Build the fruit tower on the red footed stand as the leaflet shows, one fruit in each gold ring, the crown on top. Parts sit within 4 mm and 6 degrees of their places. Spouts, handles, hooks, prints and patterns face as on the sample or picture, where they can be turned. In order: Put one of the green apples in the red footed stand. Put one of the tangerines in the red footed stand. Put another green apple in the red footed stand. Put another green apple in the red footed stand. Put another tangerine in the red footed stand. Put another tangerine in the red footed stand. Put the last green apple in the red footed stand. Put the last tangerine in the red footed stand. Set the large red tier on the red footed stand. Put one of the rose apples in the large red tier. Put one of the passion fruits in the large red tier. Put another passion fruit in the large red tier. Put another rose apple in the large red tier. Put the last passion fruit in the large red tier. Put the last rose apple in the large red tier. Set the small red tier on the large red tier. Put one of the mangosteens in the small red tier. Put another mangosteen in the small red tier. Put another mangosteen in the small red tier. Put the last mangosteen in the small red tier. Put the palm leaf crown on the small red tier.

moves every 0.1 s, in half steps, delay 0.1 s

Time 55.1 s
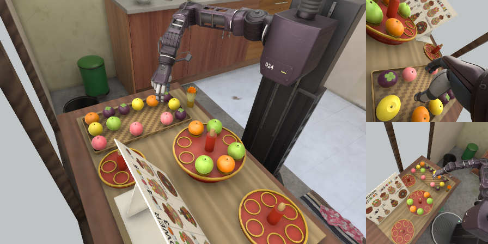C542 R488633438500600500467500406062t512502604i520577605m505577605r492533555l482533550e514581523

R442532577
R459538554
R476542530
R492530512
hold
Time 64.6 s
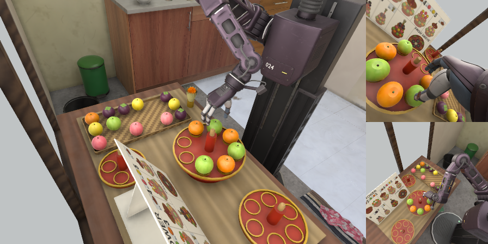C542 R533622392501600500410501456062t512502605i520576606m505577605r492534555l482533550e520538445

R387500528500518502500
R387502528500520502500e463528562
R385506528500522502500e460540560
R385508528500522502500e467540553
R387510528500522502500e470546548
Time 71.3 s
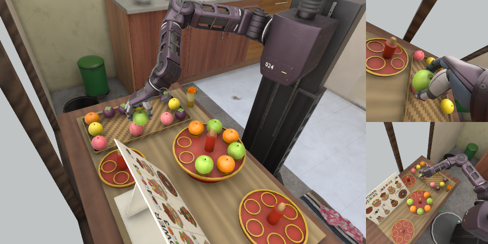C542 R473633400499600500400499491049t512505605i520568606m505567606r492536548l482534544e502564466

R608474453500482500500e516464462
R608476453500482500500e523454450
R608478453500484500500e530452442
R606486451500486498500e534458435
R599498457502490498500e538468432
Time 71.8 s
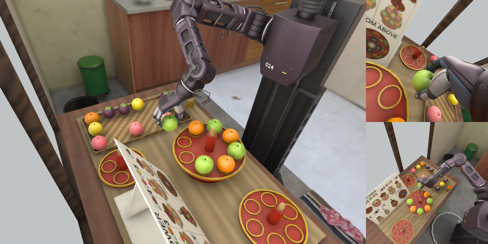C542 R499627388499600499403499477049t512505605i520568606m505567606r492536548l482534544e507555456

R567522470500494500500e530484444
R532542487500496500500e516508463
R508536498
hold
hold
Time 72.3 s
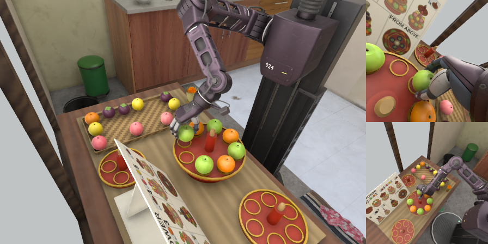C542 R510633383500600500404500472049t512505605i520568606m505567606r492536548l482534544e513553444

Rt501507500
hold
R502504500
R500514500
R500520500
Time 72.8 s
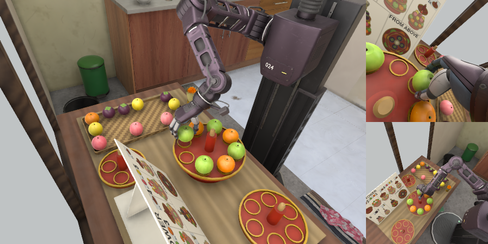C542 R509634383500600500404500472049t513505605i520568606m505567605r492536548l482534544e512554444

R500522500
R502518500
hold
hold
hold
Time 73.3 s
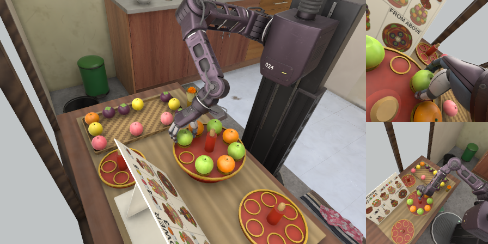C542 R509638383500600500404500472049t513505605i520568606m505567605r492536548l482534544e512557443

Rt500505500m500497499
Rt500502500i500499500m500499500
Rt500499500i500501500m500501500
Rt500497500i500504500m500503500
Rt500495500i500506500m500505500
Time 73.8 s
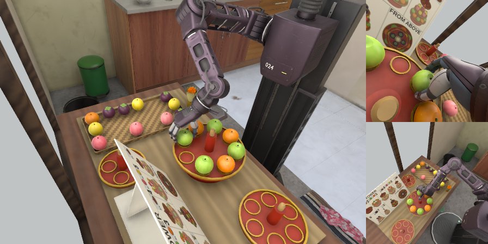C542 R509638383500600500404500472052t513504605i520569606m505568606r492536548l482534544e512557443

Rt500494500i500508500m500510500r500498502l500499502
Rt500498500m500508500r500498503l500499503
Rt500501500m500505500r500498503
R502494500r500500505l500500503
R502470500r500501503
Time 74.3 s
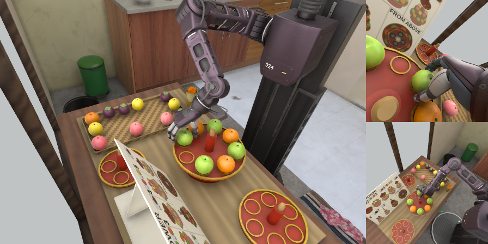C542 R509638383500600500404500472064t513500605i520577606m505577606r492533551l482533547e512556443

R497444503r500501503e502464518
R469440517498502500500r500500502l500500501e494460538
R438454533497504503500e484472557
R410478545495506503500l501499501e475492569
R396496550493508504500e466518577
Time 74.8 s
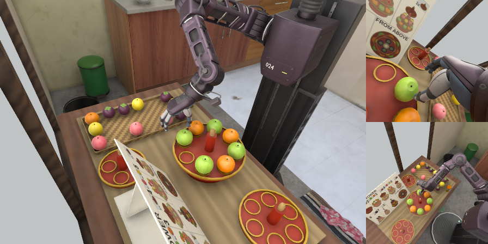C542 R501627387499600498403499474064t513501605i520577606m505578606r492534555l482533549e511550450

R391506553491510506500e463538582
R392510555492510508500e465554582
R393512555490512508500e473554578
R393514553490512508500e479556570
R393514553490512508500
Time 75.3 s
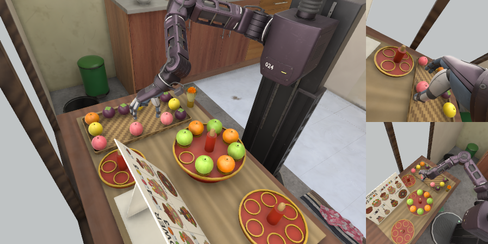C542 R474629400494599491402492483064t513501605i520577606m505578606r492534556l482533550e503559469

R393514553490510508500
R393516553490510508500
R395518552490510510500e497524523
R395518551490510510500
R394520549492510508500
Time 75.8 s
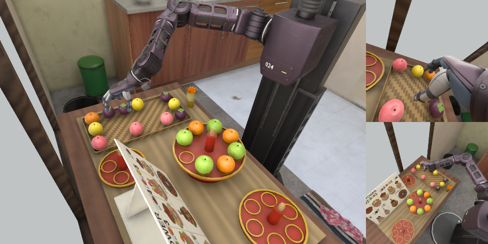C542 R444634414485597483402484493064t513501605i520577606m505578606r492534556l482533550e501569481

R394524549494508508500
R399528543494506508500
R423534530495504505500
R450540513
R479528499498502502500
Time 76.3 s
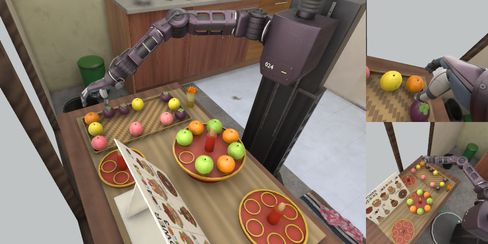C542 R422642424481596480402480498064t513501605i520577606m505578606r492534556l482533550e500579475

R495510495
hold
hold
hold
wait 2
R504500499
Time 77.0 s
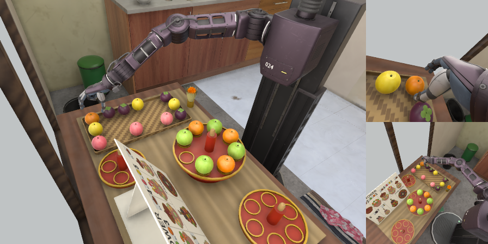C542 R421644423480596479402479499064t513501605i520577606m505578606r492534556l482533550e501581473

hold
hold
hold
R499520494
R493542489
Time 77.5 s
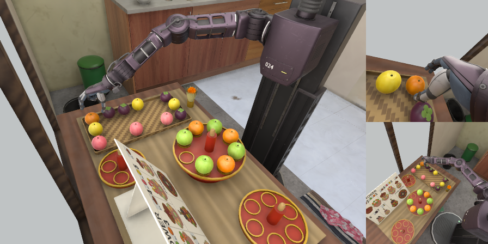C542 R421644423480596479402479499064t513501605i520577606m505578606r492534556l482533550e501581473

R491556488
R491550488
R496530493
hold
hold
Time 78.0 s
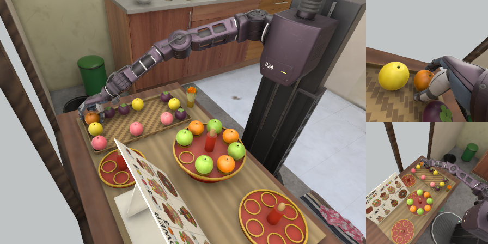C542 R419655420480596479402480499064t513501605i520577606m505578606r492534556l482533550e504592463

hold
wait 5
Rt500504500i500497500m500495500
hold
Ri500497500
Rt500503500i500497500m500495500
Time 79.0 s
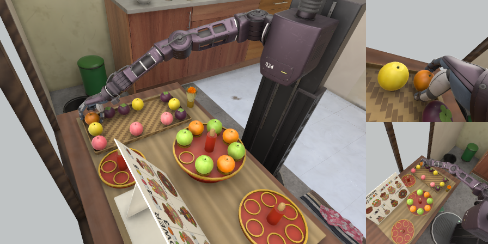C542 R419655421480596479402479499058t513503605i520575606m505574606r492534556l482533550e504593463

Rt500503500i500497500m500495500
Rt500504500i500496500m500495500
Rm500495500
Rt500499500i500496500m500499500
Ri500496500
Ri500496500
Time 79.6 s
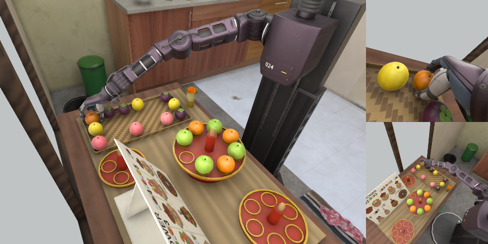C542 R419655421480596479402479499051t513505605i520568606m505569606r492534556l482533550e504593463

Ri500495500
Rt500502500i500499500m500498500
Rt500508500i500498499m500496499r500500498l500500499
Rt500509500m500496499l500500498
Ri499497500m500496499r500500497
Ri499496500m500495499l501500498
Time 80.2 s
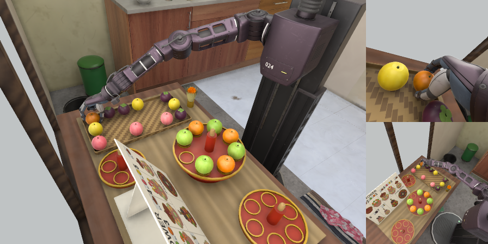C542 R419655421480596479402479499048t513507605i520567605m505567605r492534554l482533548e504593463

R504482501r500500498l501500498
R504456501r500500498
R517436494498498500500m500496499r500500498l500500498
R544430478498494500500
R571438461500492500500r500500498l500501499
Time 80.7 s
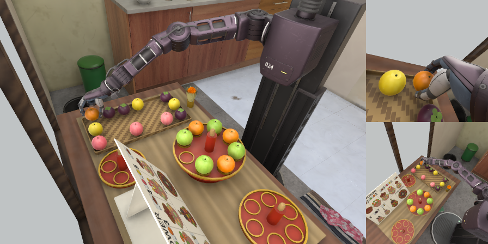C542 R420647420480596478402479498047t513507605i520566605m505567605r492533551l483533546e502587468

R589448449500490500500
R596460445500486500500
R600466445500484500500
R600468445500484500500t500508500r499501499l500501499
R602470442500482498500e502466498
